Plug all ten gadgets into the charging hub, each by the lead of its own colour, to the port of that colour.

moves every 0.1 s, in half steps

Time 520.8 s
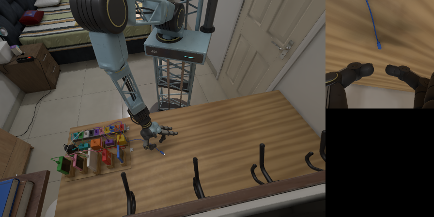C554 R487726346531592477576490564022t500476658i530624658m500522660r470623658e457547368

R513550490492476493500e461562492
R506540495496490495500
R502524499
hold
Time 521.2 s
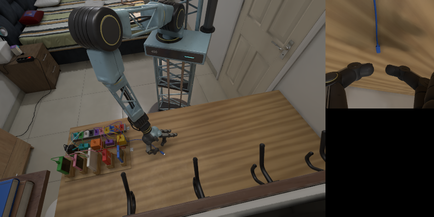C554 R489735345537590478568490572022t500476658i530623658m500522660r470623658e451557366

hold
hold
R503528498500492500500
R503556498500482500500
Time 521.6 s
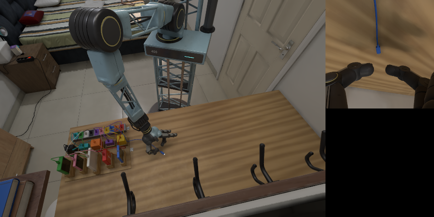C554 R489737345537590478567490574022t500476658i530623658m500522660r470623658e451559365

R502568496500482500500
R500562497500488500500
R503548500500494500500
R500534500
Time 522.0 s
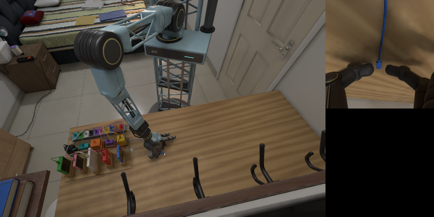C554 R489750344540590483559490580022t500476658i530623658m500522660r470623658e449573363

R499516498
R500504500
hold
hold
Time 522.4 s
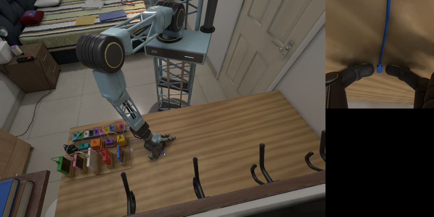C554 R489752344539590482559490580022t500477657i530623658m500522660r470623658e449574362

R500502503500500500500t500502501m500496500
Rt500504501m500495500
Rm500495500
Rt500504501m500495500
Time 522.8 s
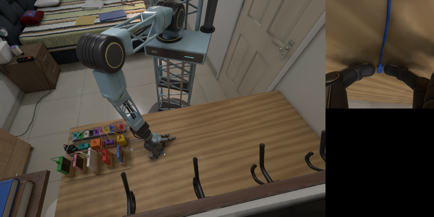C554 R489752344539590482559491580015t500479657i530623658m500518660r470623658e450574362

R501502502m500495500
Rt500503500m500495500
Rt500503500m500495500
Rt500504500m500495500
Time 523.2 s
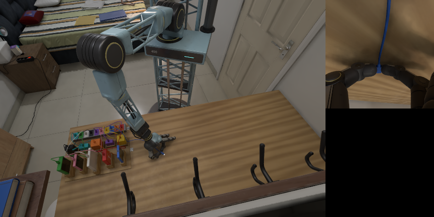C554 R489752344539590482559491580006t500483658i530623658m500512661r470623658e450574362

Rt500502499i500501499m500495497r500501499
Ri500499500r500499500
R501500502i500498501r500499501
R501494502i500499501r500499501
R500490500t500503499m500495498
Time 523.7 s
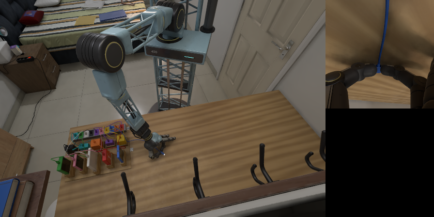C554 R489752344539590482559490580005t500482658i530618663m500511659r470621661e450574362

R500486500i500502498
R500488500t500504498i500500499m500494498r500498501
R500492500t500505498i500498502m500493497r500497502
Ri500494505m500492496r500496503
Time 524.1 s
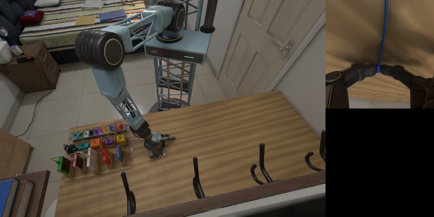C554 R489750344539590482559490580005t500483658i530619662m500511660r470618662e450572362

Rt500506497i500492506m500491496r500493505
Rt500507497i500494504m500490495r500492506
R498490501t500507496i500497502r500492505
R494470502t500508496i500496503m500488494r500493504
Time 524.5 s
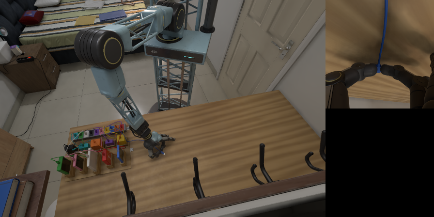C554 R489748344539590482559490580005t500483658i530612667m500511661r470610668e449571363

R488446501501498504500i500494504m500488493r500494504
R483426501501494512500t500509495m500487492r500494504e512420519
R480414497502492519500i500497502m500486492r500494503e529398521
R478410497501488527500t500510494i500497502m500485491e565390513
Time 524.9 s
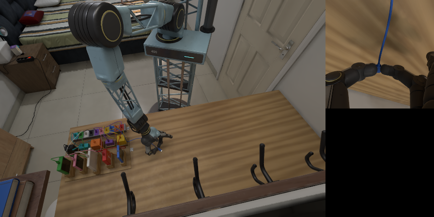C554 R484732344530594484556496583005t500483658i530607671m500511661r470602673e453554366

R478414497503486533500
R481426495503488533500i500499500m500484491r500501500e617410498
R484438495500490530500t500511494i500501499m500483490r500502499e622428497
R484444495499490528500t500511493m500483489r500503499e623440499
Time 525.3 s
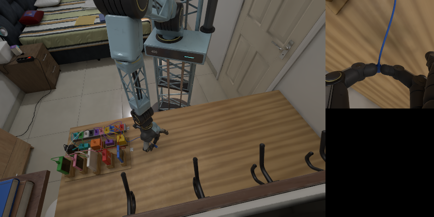C554 R480716343510598486548508587004t500483658i530605671m500511661r470603672e475534367

R485448497499492528500t500512493i500501499m500482489r500503498e622452501
R488454497500494526500t500512492m500481488r500503498e624462503
R488458497500494526500t500513492e622472504
R486458495497494525500m500480487e622478507
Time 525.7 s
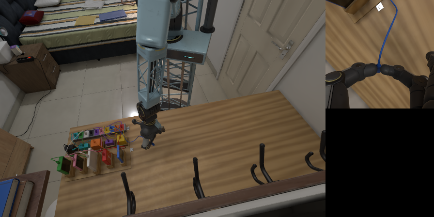C554 R476706342492598484541517590004t500483658i530606671m500511661r470606670e499525368

R486458498497496525500e621484510
R488460497497496525500t500514491m500479486r500499501e621492513
R488462497497496525500t500515491i500499501m500478486
R488462497497496525500
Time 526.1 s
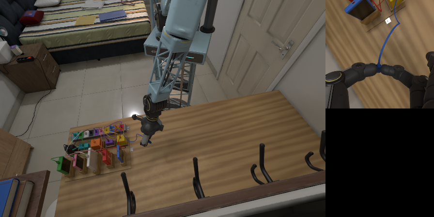C554 R473697342476595481534526590004t500483659i530606671m500511661r470605671e523522372

R489470496497498520500t500515490i500498501m500477484r500498501
hold
Rt500516489i500497501m500475483r500497502
Rt500514491i500494503m500479486r500494503
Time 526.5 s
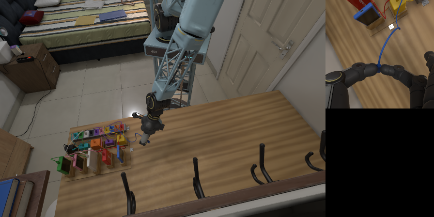C554 R472694341471594480532529590004t500483659i530602672m500511661r470603672e535523373

Rt500510493i500492504m500484490r500492504
R500498500e498498501
R494488499499498508500r500496502e526500508
R487472500498498517500i500498501e571508516
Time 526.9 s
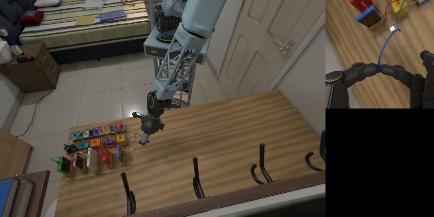C554 R470693341467592479530531590004t500483659i530596676m500511661r470596676e537523374

R489462499496498521500t500512492m500482488
R488460497496498524500t500514491m500478486
R479458496494498525500t500516489m500475482
R474456495492498529500t500518487m500472479
